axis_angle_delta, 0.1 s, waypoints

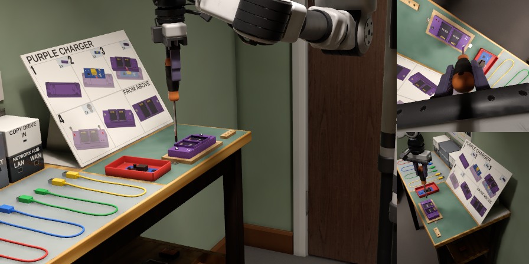R 627 43 210, 0 0 -100, -42 91 0, 32. Camera 293 1515 518, 18 -94 -29, -98 -18 -5

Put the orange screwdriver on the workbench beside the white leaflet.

position: 5.6 -1.9 0.7; rotation: -0.23 0.31 0.92 22.8; gripper: 2.2
